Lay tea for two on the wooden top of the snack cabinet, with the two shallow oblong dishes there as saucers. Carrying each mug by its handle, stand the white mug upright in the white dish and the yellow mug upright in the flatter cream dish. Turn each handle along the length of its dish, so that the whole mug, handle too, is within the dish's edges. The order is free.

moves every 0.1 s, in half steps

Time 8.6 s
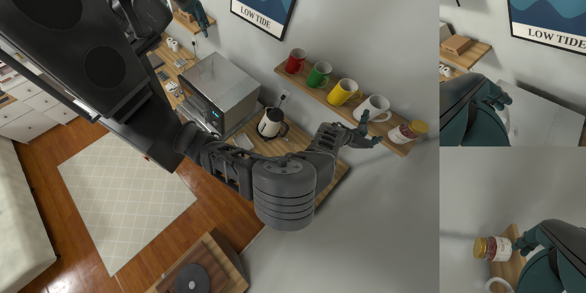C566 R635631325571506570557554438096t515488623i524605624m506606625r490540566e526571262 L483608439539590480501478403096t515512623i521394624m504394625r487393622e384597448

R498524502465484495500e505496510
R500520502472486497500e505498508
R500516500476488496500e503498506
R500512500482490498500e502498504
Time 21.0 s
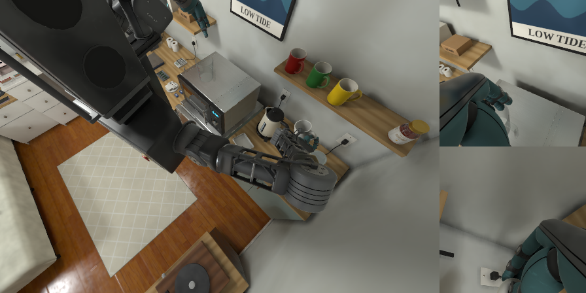C566 R612685340575526560547544423001t509537623i521549624m507557625r489543555e553603269 L482608439539590480501478402096t515512623i521394624m504394625r487393622e384597448

R415564530502504502500
R408560529502504502500
R407558531500504502500
R405558531500504500500
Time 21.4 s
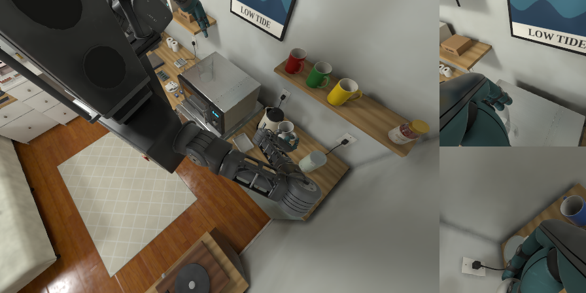C566 R594697347577526559544545422001t510537623i521550624m507556625r489543555e555629266 L482608439539590480501478402096t515512623i521394624m504394625r487393622e384597448

R407558531502504500500
R405560531502504502500
R405558533502504502500
R405558533502504502500m498473482
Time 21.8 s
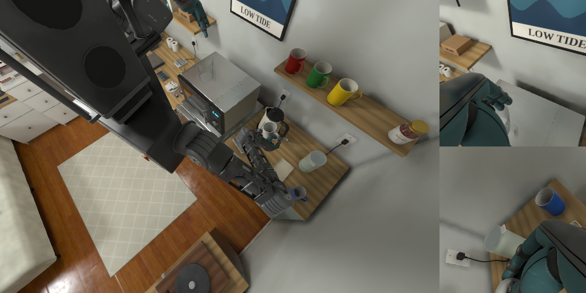C566 R575709354578526557542545421001t510537623i521550624m507556625r489543555e547660267 L483608439539590480501478402096t515512623i521394624m504394625r487393622e384597448

R405558533
R405558533500504500500
R405558533
R405560533502504502500t519540476m499475483
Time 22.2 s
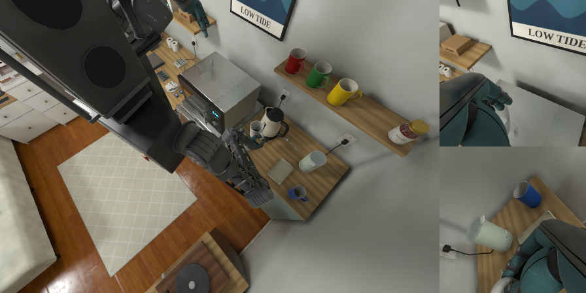C566 R556720360580526555541545420001t512537624i521551624m505555624r489543555e536681275 L482608439539590480501478402096t515512623i521394624m504394625r487393622e384597448

R414566528502504502500
R428574525m499477485
R455582514t513539477i498483491
R482584506t506536479i498482491m499483489e461530514
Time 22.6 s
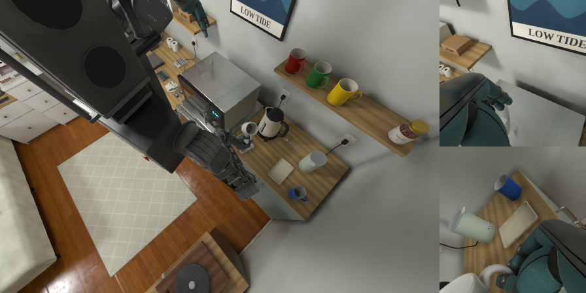C566 R541735366580525554539545420000t529546620i521550624m505545619r489543555e525692283 L482608439539590480501478402096t515512623i521394624m504394625r487393622e384597448

R498576498500502502500t497526485i497482491m499488493e471522509
R500564498t491515493i496482491m500499501
R500546500t490515493
R500534500t488516492
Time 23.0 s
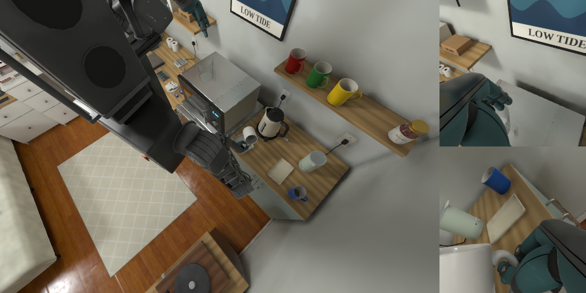C566 R541747365581526553538545420000t532555616i522547623m505537615r489543555e520696285 L482608439539590480501478402096t515512623i521394624m504394625r487393622e384597448

R500518500t488517491m500497499
Rt486517491
Rt485517491
Rt483517490m500498498
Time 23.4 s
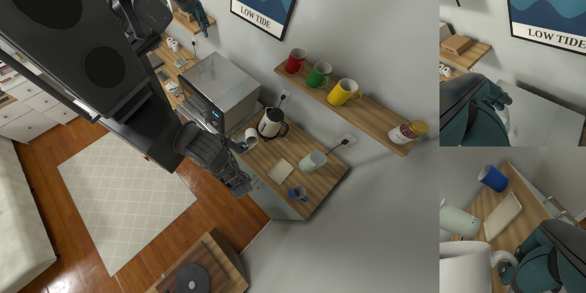C566 R541751365581526553538546420000t532554617i521546623m505537617r489543555e519696286 L483608439539590480501478402096t515512623i521394624m504394625r487393622e384597448

Rt482518490m500498499
R500498498t481518490i496484492
R500500498498496498500t479518489
R502500498494494497500
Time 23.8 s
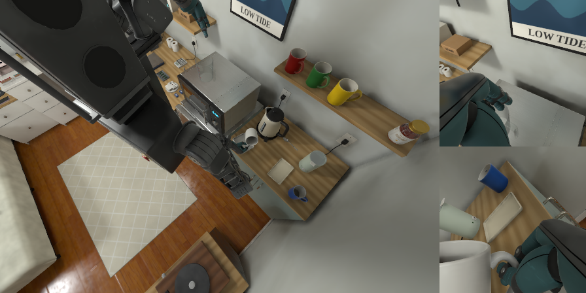C566 R541751365580526554539545420000t532553618i522545623m505538617r489543555e520696285 L482608439539590480501478402096t515512623i521394624m504394625r487393622e384597448

R504500498489492495500t480520488
R504500498487490493500
R504502498485488493500t480521487i496486492m500499500
R504502498483486492500
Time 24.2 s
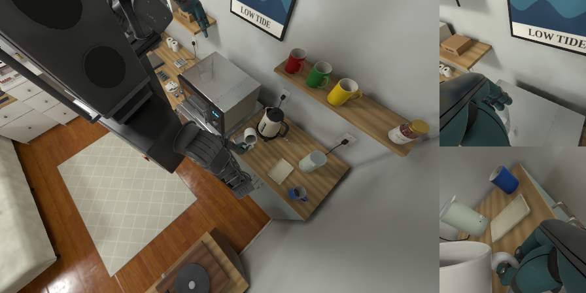C566 R541751365578528557546536419000t532553618i522545623m505537617r489543555e521695285 L482608439539590480501478403096t515512623i521394624m504394625r487393622e384597448

R506500499481484492500
R506500499481482492500
R506500499481482492500
R506500497481484492500
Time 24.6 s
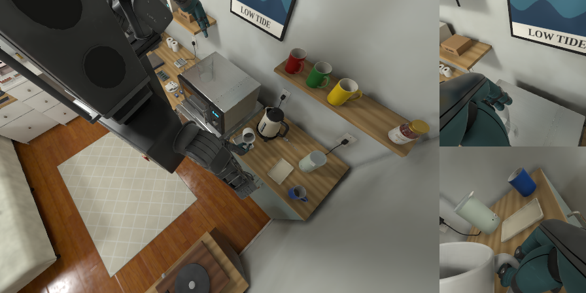C566 R542752365572531561557522421000t532553618i521543622m505538618r489543555e524694285 L483608439539590480501478403096t515512623i521394624m504394625r487393622e384597448

R506500499481484492500t480523485m500497497
R506498499481482490500t481522486i497489494
R506500499479482492500m499495496
R508500499479484492500t491523485
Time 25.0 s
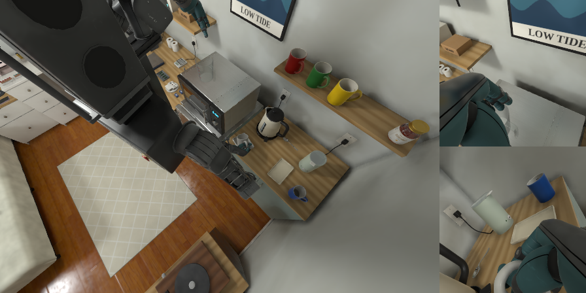C566 R543752364568535564566509426000t530553618i521541621m505538617r489544555e527692284 L482608439539590480501478402096t515512623i521394624m504394625r487393622e384597448

R506496503481484492500
R504498504481484492500i497489494
R506498501481482492500
R508498503481482494500
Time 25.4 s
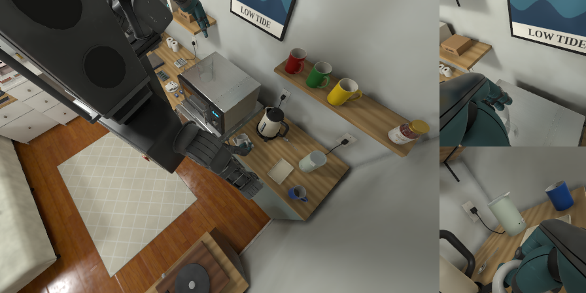C566 R544752365562541567575493435000t532553618i521542622m504536616r489544555e530690284 L482608439539590480501478402096t515512623i521394624m504394625r487393622e384597448

R506496503479484494500
R507496505479484492500
R505496508479482492500e523484508
R503496508481482492500e541474528
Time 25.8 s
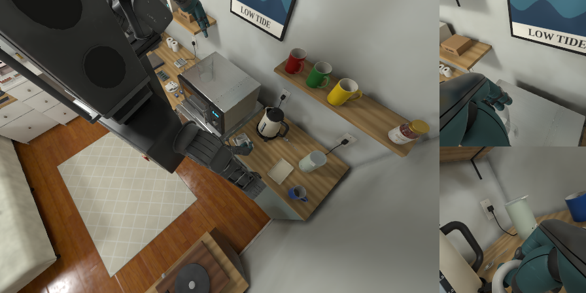C566 R545752366557547568582479446000t532553618i521542622m504536616r489544555e533687284 L482608439539590480501478403096t515512623i521394624m504394625r487393622e384597448

R503496510481482494500e553464547
R503496510481482494500e556460559
R505496510479484492500t489523485e550458563
R503496510479484492500i496488493e545460566
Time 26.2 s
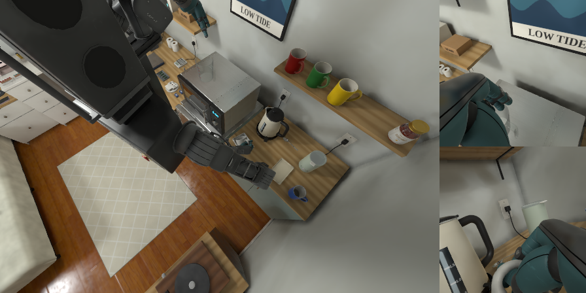C566 R546752367551553567586468460000t532553618i521542622m504536616r489544555e544679295 L482608439539590480501478402096t515512623i521394624m504394625r487393622e384597448

R503496512479482492500m500499499e539460567
R501502512481482494500e530466563
R501508512481484494500e518474563
R499516514483488494500e508484558
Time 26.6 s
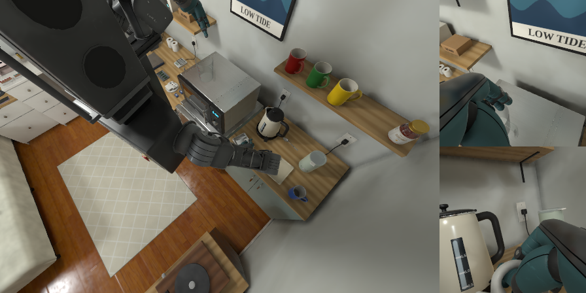C566 R547753369547559565587458475000t532553618i521542622m505536616r489544555e550673308 L483608439539590480501478402096t515512623i521394624m504394625r487393622e384597448

R499522514485490495500t488524486i496488494e501492550
R497524514490490497500m500498499e496500539
R497520510492492497500t488524485i496488493e495502529
R499512506494496499500i496487493e496502518
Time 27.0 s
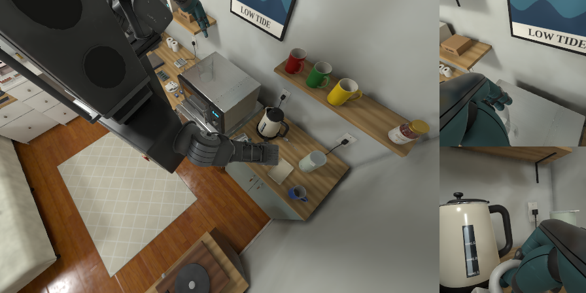C566 R547757371545562564587454483000t532553618i521542623m505536616r489544555e550672316 L483608439539590480501478402096t515512623i521394624m504394625r487393622e384597448

R498506502m500498499
Rt490524485
Ri496486492
hold
Rm500498498
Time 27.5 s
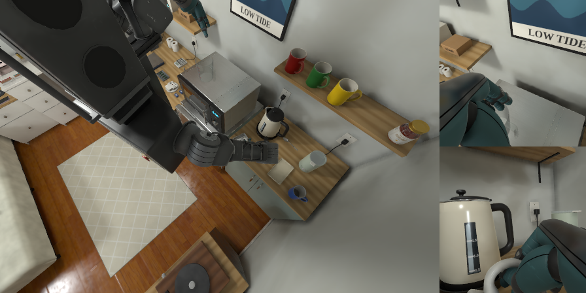C566 R547758372545563563587453485000t532554618i521543623m505535616r489544555e549672317 L483608439539590480501478402096t515512623i521394624m504394625r487393622e384597448

R498494500502500502500
R498488500506502501500
R498480502510502503500
R498474504512502503500m500498499
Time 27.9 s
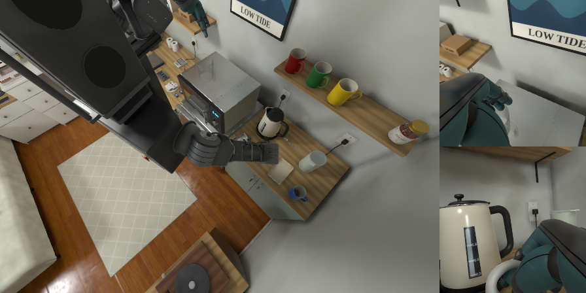C566 R546755372545561565588455482000t532554618i521543623m505535615r489544555e550671317 L482608439539590480501478403096t515512623i521394624m504394625r487393622e384597448

R499474506515504505500
R499480508517504504500
R497490512519504506500
R497494514521504506500
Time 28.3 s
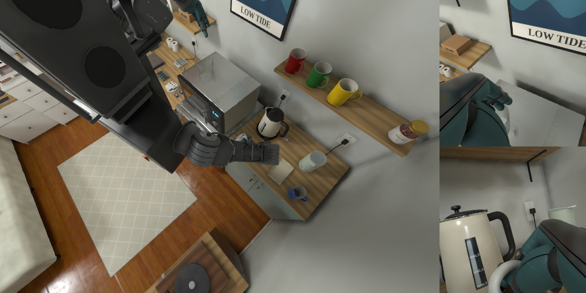C566 R546752374545554571588461475000t532554618i521543623m505534616r489544555e550671316 L483608439539590480501478403096t515512623i521394624m504394625r487393622e384597448

R496498517521504506500
R495498515518504504500
R495500515519506506500
R496498517519506506500t490524485
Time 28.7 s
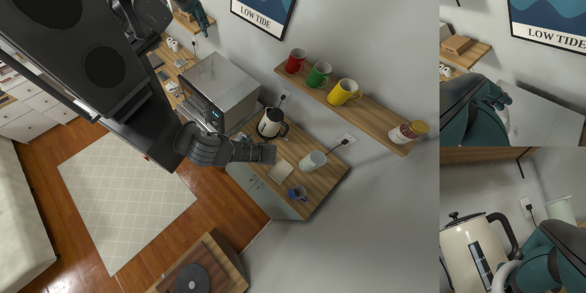C566 R545751378546546576588468467000t532554618i521543623m505534616r489544555e548674317 L482608439539590480501478402096t515512623i521394624m504394625r487393622e384597448

R496498517519504506500
R495498515519504506500m500499500
R495500515519504506500
R496498517519504506500
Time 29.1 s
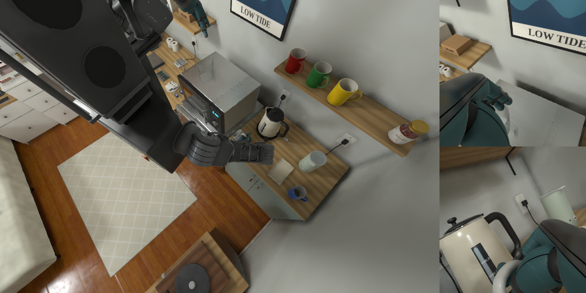C566 R544751381546537581588476460000t532554618i521543623m505534616r489544555e546676318 L482608439539590480501478402096t515512623i521394624m504394625r487393622e384597448

R498498516519504506500m499499499
R497498514519504506500
R497500512517504504500
R497498512515504505500
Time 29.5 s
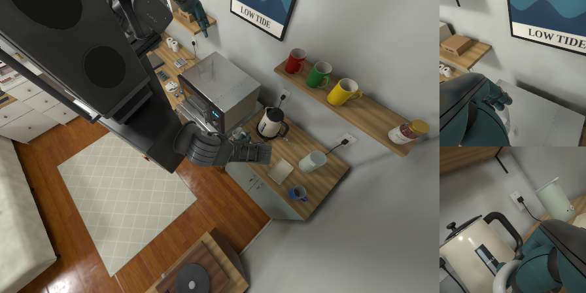C566 R543751384548528583588484455000t532554618i521543623m504534616r489544555e544678319 L482608439539590480501478402096t515512623i521394624m504394625r487393622e384597448

R497498508511504505500
R499498506508502503500
R498500502
hold
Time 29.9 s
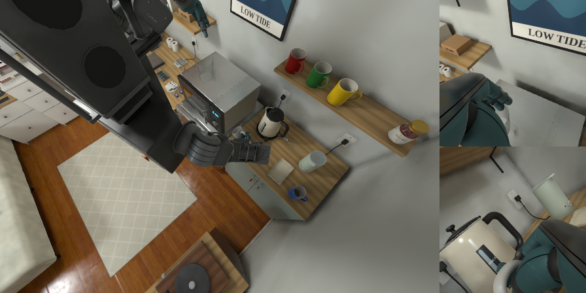C566 R543750385548525584588487454000t532554618i521543623m504534616r489544555e543680320 L482608439539590480501478403096t515512623i521394624m504394625r487393622e384597448

hold
hold
R500506500
R498514500
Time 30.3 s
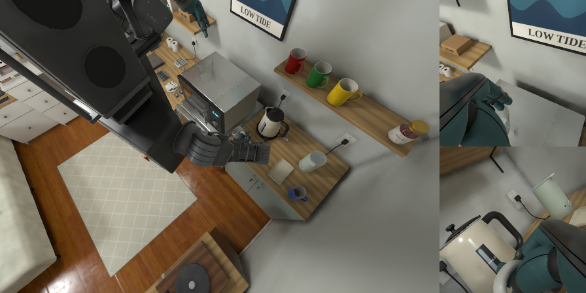C566 R543751385548525584588487454000t532554618i521543623m504534616r489544555e542680320 L483608439539590480501478402096t515512623i521394624m504394625r487393622e384597448

R496524500
R496528498
R503526488
R512522477
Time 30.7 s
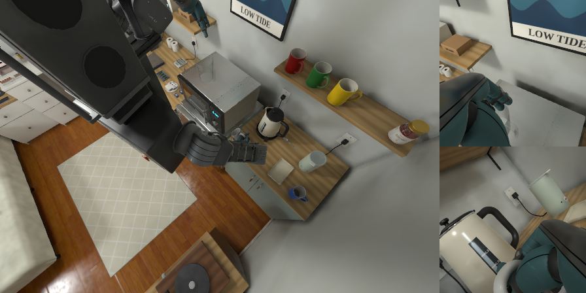C566 R542756385548525584588487454000t532554618i521543623m504534616r489544555e539683321 L482608439539590480501478402096t515512623i521394624m504394625r487393622e384597448

R519518470496500498500
R517516472492500497500
R512514479487500495500
R509512485487500493500
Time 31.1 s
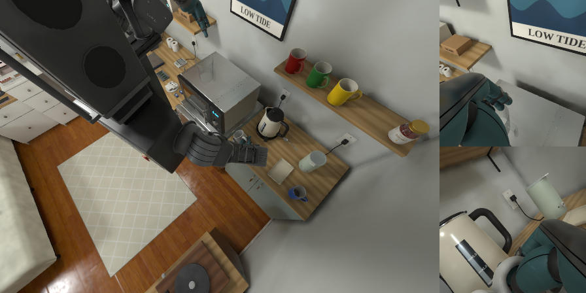C566 R546759379549528583587482455000t532554618i521543623m504534616r489544555e540683318 L483608439539590480501478402096t515512623i521394624m504394625r487393622e384597448

R507510489487500493500m500499499
R503508492489500495500
hold
R500502500498500498500
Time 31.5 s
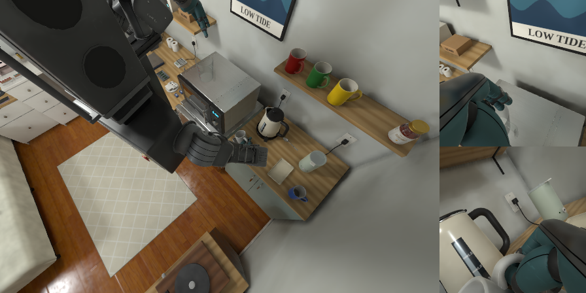C566 R547761377550531581587477456000t532554618i521543623m504534616r489544555e540683318 L483608439539590480501478403096t515512623i521394624m504394625r487393622e384597448

hold
Rt489520489i496488492m500501500r500500499
R500500500t488513495i497492495m501504503r500501498
R500502498500502500500t487505500i498496497m501507505
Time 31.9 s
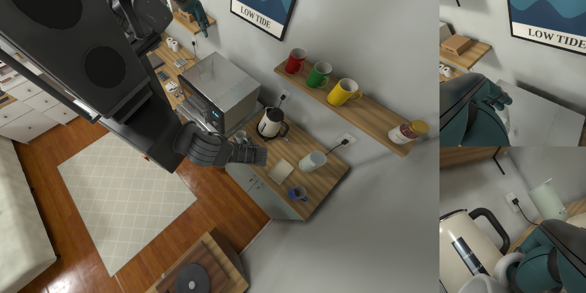C566 R547761377550531581587476456000t534552619i523541621m505537618r489544554e540683318 L482608439539590480501478403096t515512623i521394624m504394625r487393622e384597448

R502502498498504498500t485499503i498502499m501508506r500501498
R502504496496506496500t484492505i499508501m501510505
R504506496496508496500t486490505i500507502r500500501
R503508494496510496500t487490504r500499504
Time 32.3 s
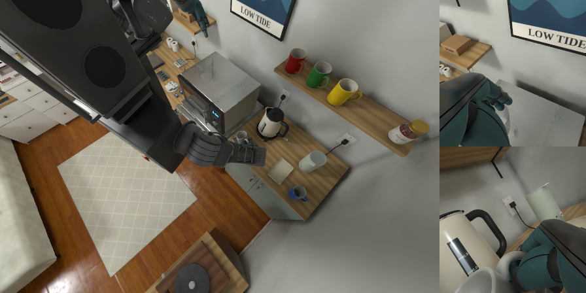C566 R548762376554532578584473453000t531553621i520545621m506548624r489544554e539684318 L483608439539590480501478403096t515512623i521394624m504394625r487393622e384597448

R503508492496510496500m500501501r501498505
R503508492496510496500t488489503i499505502r501498504
R503508492494510497500t489490503r500499503
R503508494494510497500i499506503
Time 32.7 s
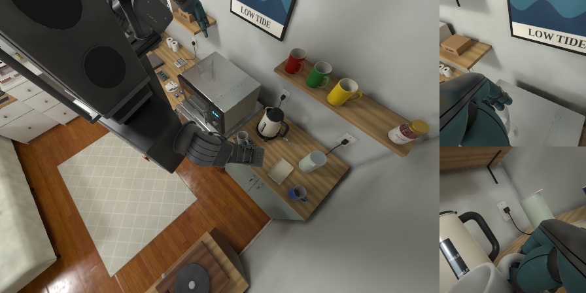C566 R549763374560533573580469448000t530552620i519544621m506548624r490541559e537686319 L483608439539590480501478402096t515512623i521394624m504394625r487393622e384597448

R503506494496510496500t490490503i499506503
R503508494496510496500t491489503i499506503
R503510494493510495500i498506503
R502510496493510495500t492490504
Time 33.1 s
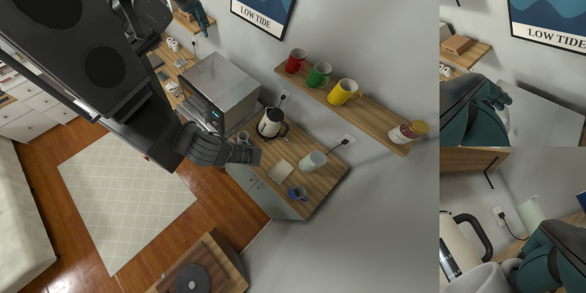C566 R550765373566534567575465444000t529551619i518544622m506548624r490542560e534688320 L483608439539590480501478402096t515512623i521394624m504394625r487393622e384597448

R501510494496510496500t493490504i498507504
R504510496496508496500t493490503
R504510496496508496500i498507503
R502510496496508496500t492494502i500505501m500499499r500500501
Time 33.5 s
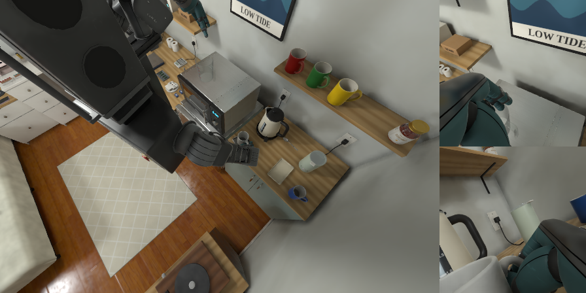C566 R551767372570534563571461441000t529548620i518545624m506549625r490542560e531690321 L483608439539590480501478402096t515512623i521394624m504394625r487393622e384597448

R500508496496506498500t493506498i499499499m499493496
R500506498496504498500t493510496i499497498m499492495r500500499
Rt493513495i500495497m499492495r500501497
R502502500500502500500t493515493i500493496m500494496
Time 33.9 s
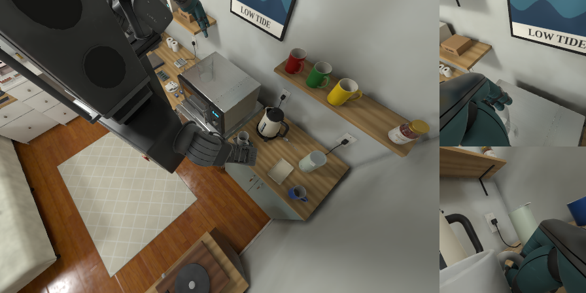C566 R551768372572534560569459440000t528553618i518546623m505540619r490542558e529691322 L482608439539590480501478402096t515512623i521394624m504394625r487393622e384597448

Rt493517491i500489495m500494497r500501497
Rt494519489i499486494m500495497
Rt494522486i497483491m499495496
Rt494523486i493486491
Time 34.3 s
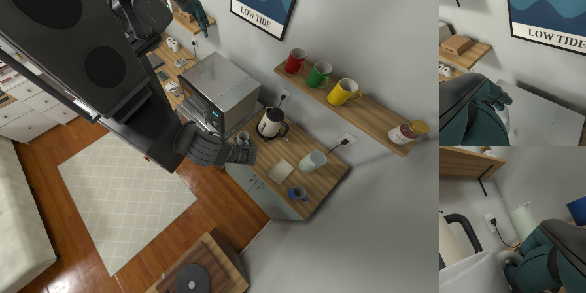C566 R551768372572534560569460440000t534553618i523543623m505534616r490543556e529691322 L483608439539590480501478402096t515512623i521394624m504394625r487393622e384597448

R500498500t493518490i494492493m500503501r500500501
R500496500t490498501i497507499m502518508r500499505
R500494500t489477508i499522502m502529510
R500492500t489470508i499524503r500498507
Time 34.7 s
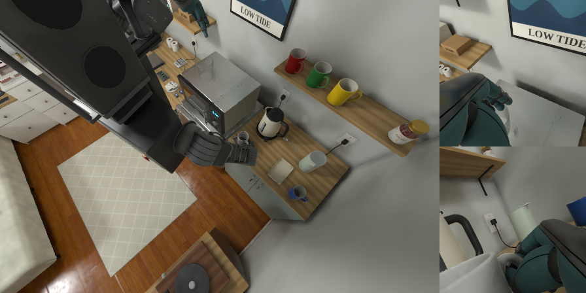C566 R551767371572534560569460440000t531545622i522553621m506556624r490542561e530691322 L483608439539590480501478402096t515512623i521394624m504394625r487393622e384597448

R500492500t491472507i499522504m500517503r500498506
R500494500t489486501i499510501m500508501
R500494500t491494500i500503501
R500494498t490498499
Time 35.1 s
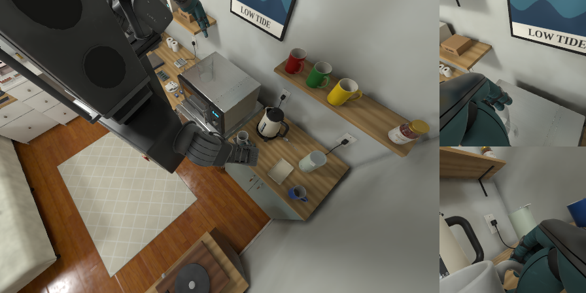C566 R551766371572534560569460440029t517523625i521569624m506567625r490540566e531690321 L483608439539590480501478403096t515512623i521394624m504394625r487393622e384597448

R502494498t493500498i501500501
R500496496t497502499
R500496496t502502500i501499500
R500496496i501499500
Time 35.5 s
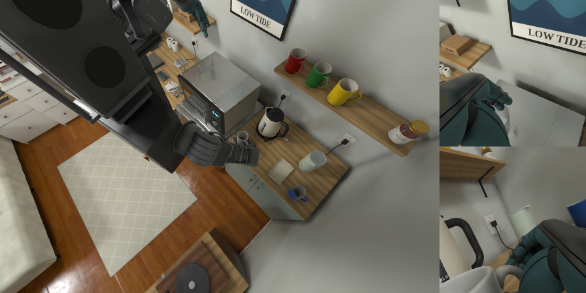C566 R551765371572534560569460440028t514525624i522568625m506567625r490540566e532689321 L482608439539590480501478403096t515512623i521394624m504394625r487393622e384597448

R500498496t502501500i501499500
R500498496
Rt500501500
hold
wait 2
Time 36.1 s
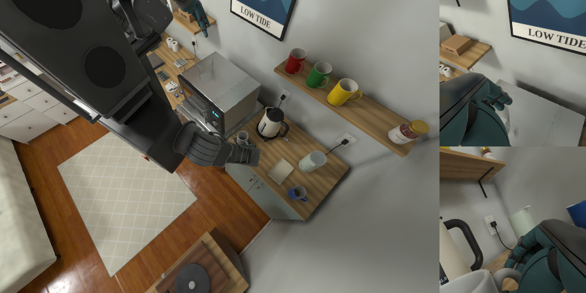C566 R551765370572534560569460440026t515526624i523568625m506567625r490540566e532689320 L483608439539590480501478402096t515512623i521394624m504394625r487393622e384597448

hold
hold
R498500502
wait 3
R494498497
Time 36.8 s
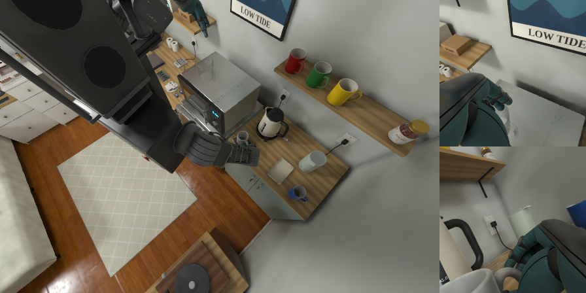C566 R551765370572534560569460440026t515526624i523568625m506567625r490540566e532689320 L483608439539590480501478402096t515512623i521394624m504394625r487393622e384597448

R485496493
R475494488e490516463
R471492487e480526440
R464492479500502500500e471530427
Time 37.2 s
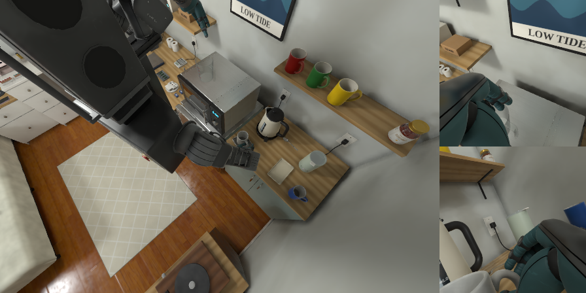C566 R546764368572535560569460440026t515526624i523568625m506567625r490540566e531692314 L482608439539590480501478403096t515512623i521394624m504394625r487393622e384597448

R460490480e467526433
R455490474506502503500e470522437
R461488470511504509500e478512442
R475480474515506515500e495500452
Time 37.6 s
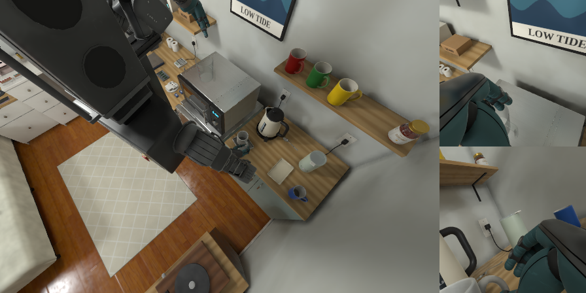C566 R538762365572535560569463438026t515526624i523568625m506567625r490540566e525696302 L482608439539590480501478403096t515512623i521394624m504394625r487393622e384597448

R488476481520508518500
R496472484524508520500
R496470482524508522500
R500466480524510524500
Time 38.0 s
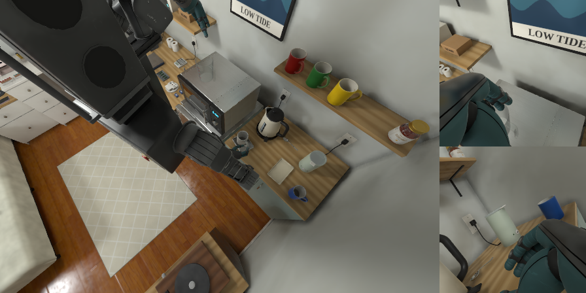C566 R536757361571536561569481430026t515526624i523568625m506567625r490540566e528693294 L482608439539590480501478402096t515512623i521394624m504394625r487393622e384597448

R504460482526510524500
R508458481526510524500
R510456481527510526500
R512454483527510526500
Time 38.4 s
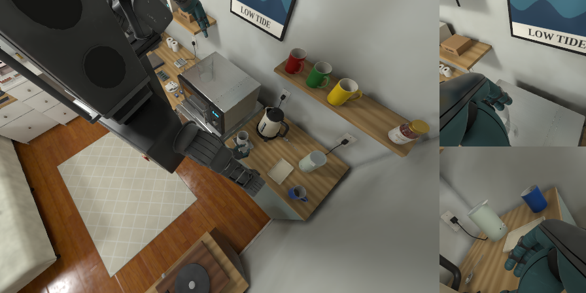C566 R536749357569537562565505424026t515526624i523568625m506567625r490540566e533688286 L482608439539590480501478403096t515512623i521394624m504394625r487393622e384597448

R511454485526510524500
R509458485524508522500
R507464487520506518500
R505478493511504511500
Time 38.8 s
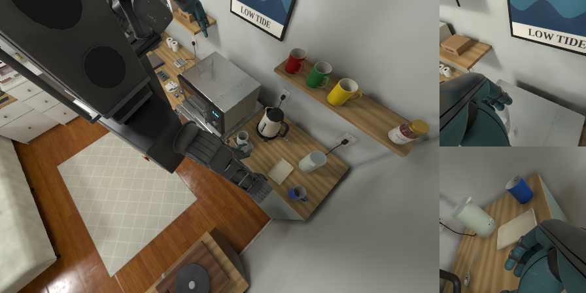C566 R538740353566538564556531423026t515526624i523568625m506567625r490540566e538680279 L483608439539590480501478403096t515512623i521394624m504394625r487393622e384597448

hold
R500500500
R500500500500500500500
hold
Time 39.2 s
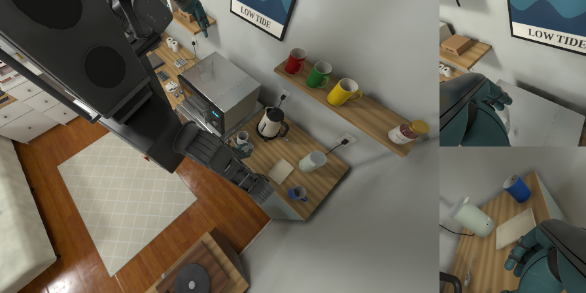C566 R538738353566538564555534423026t515526624i523568625m506567625r490540566e539679278 L483608439539590480501478403096t515512623i521394624m504394625r487393622e384597448

R506494503t500503499m500499499
R517484506502498500500t501512497i500496499m500494498r500501498
R535466511502496498500t500503499i501500500m500498499r501500500
R552450517502492498500t501511497i500495499m500495498r500500498
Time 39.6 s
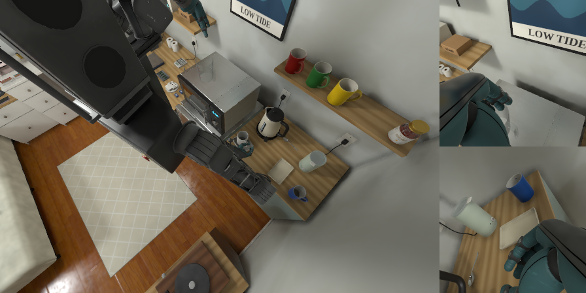C566 R541735354566538565556534424016t516534623i524566624m506564624r490540565e541676278 L482608439539590480501478402096t515512623i521394624m504394625r487393622e384597448

R567436524502492498500t499495502i500500501m500502502r500500501
R573428527502490500500t500503500i499499500m500499500r500500499
R577426529502490498500t499493502i500503501m500503502r500500501
R577424527502490498500t500495501i500500501r500500501
